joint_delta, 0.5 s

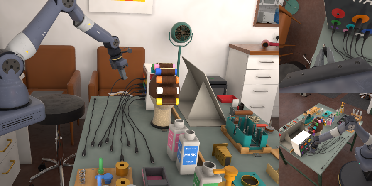R joints 9 51 70 -3 36 7, 675 -106 145, 37 -10 -92, -24 -97 0, 12. Torso joints 524. Base. Camera -439 -1042 545, 76 56 -32, 60 -80 4

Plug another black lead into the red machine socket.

R506552363400613762488 B500500500
